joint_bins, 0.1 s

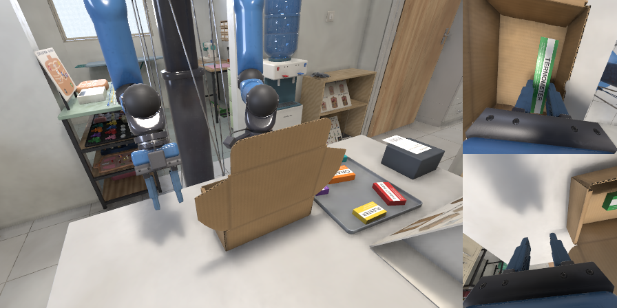R joints -4 -10 117 -2 -82 4, 462 -194 900, 42 0 -91, 0 100 0, 40. L joints -23 3 98 6 -95 114, 437 40 854, 6 -13 -99, -100 -1 -6, 28. Torso joints 745. Base. Camera 872 -197 1234, -80 32 -51, 40 91 -5

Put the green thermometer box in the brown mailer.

128 128 128 128 128 128 110 128 129 119 128 135 128 1 128 128 128 128
